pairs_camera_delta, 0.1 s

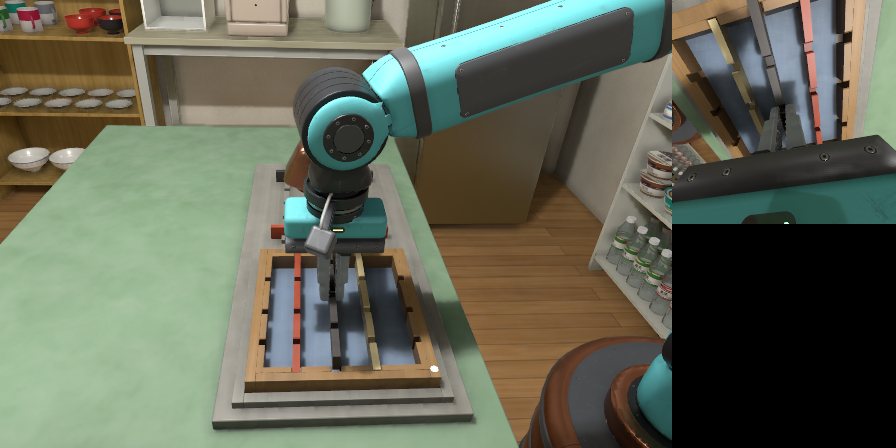R -5 80 618, -4 82 57, -100 0 -7, 7. Camera 1264, 4 -84 -53

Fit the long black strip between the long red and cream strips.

position x=+0 y=+6 z=-1 rotation rx=-0.2 ry=+0.0 rz=+0.0 grip=-7
